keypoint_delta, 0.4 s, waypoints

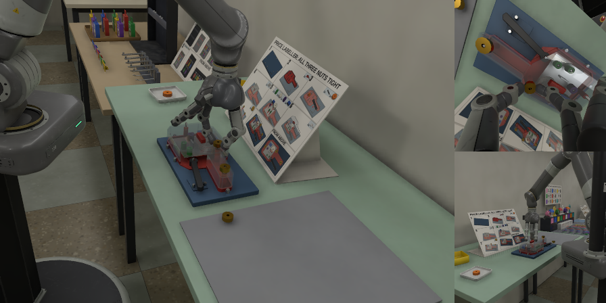R 23 504 912, 0 100 0, -80 0 61, 20, tips 0 -23 176, 30 125 157, 0 20 178, -30 126 155. Base. Camera 1450, 5 51 86, 100 -9 0

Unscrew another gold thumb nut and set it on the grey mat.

R500496500492499518507499480t500508497i500501500m500488496r500500500
